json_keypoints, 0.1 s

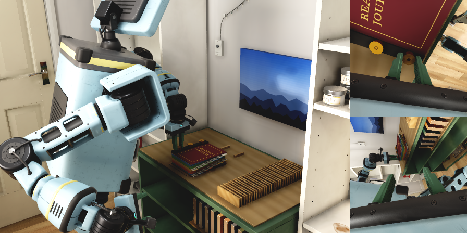R 24 -338 177, 69 65 -32, -3 -42 -91, 60. L 373 172 94, 0 1 -100, -96 -28 0, 25. Base. Camera -281 -1275 817, 38 86 -34, 91 -42 -4
{"right": {"points": [-58.8, -415.8, 215.2, 25.6, -321.6, 213.2, 23.3, -355.0, 140.7]}, "left": {"points": [372.9, 170.5, 214.1, 351.5, 165.4, 94.1, 394.4, 178.0, 94.2]}, "base": [0.0, 0.0, 0.000]}

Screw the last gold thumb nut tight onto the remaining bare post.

{"right": {"points": [-58.4, -416.4, 215.0, 26.1, -322.3, 213.0, 23.7, -355.6, 140.5]}, "left": {"points": [373.3, 168.5, 213.1, 363.2, 171.1, 93.2, 383.1, 166.8, 93.1]}, "base": [-0.1, -0.1, 0.000]}
